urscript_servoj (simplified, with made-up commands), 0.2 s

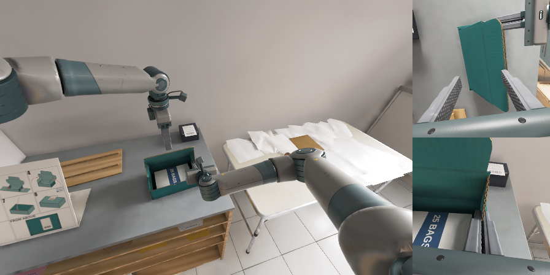R joints 62 32 -99 112 -7 -77 100, 691 -100 110, 89 6 -44, 5 -100 -5, 2. L joints 108 10 -113 77 107 -73 -21, 694 10 282, 9 1 -100, -99 -11 -9, 80. Torso joints 781. Base. Camera 140 -22 718, 76 -19 -63, -25 -97 0
right: servoj([1.0834, 0.5563, -1.7318, 1.9592, -0.1287, -1.3514, 1.7516])
right: rq_move(251)
left: servoj([1.8831, 0.1705, -1.9757, 1.3502, 1.8744, -1.2783, -0.3679])
left: rq_move(96)
set_torso([0.781])
set_base([0.000, 0.000, 0.0000])

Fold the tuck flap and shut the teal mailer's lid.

right: servoj([1.0817, 0.5569, -1.7322, 1.9588, -0.1351, -1.3488, 1.7553])
right: rq_move(255)
left: servoj([1.8519, 0.1743, -1.9897, 1.3848, 1.8377, -1.2423, -0.3308])
set_base([0.000, 0.000, 0.0001])
